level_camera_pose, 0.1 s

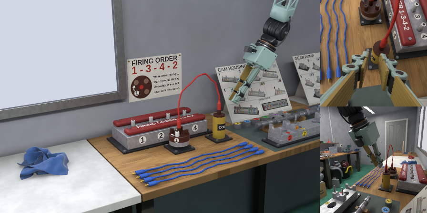R 317 456 1597, -52 85 -12, -23 0 97, 24. Camera 653, -1 29 96, 100 3 0
R579614649448585488477500597024

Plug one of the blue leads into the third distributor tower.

R582615647461591488472500596024
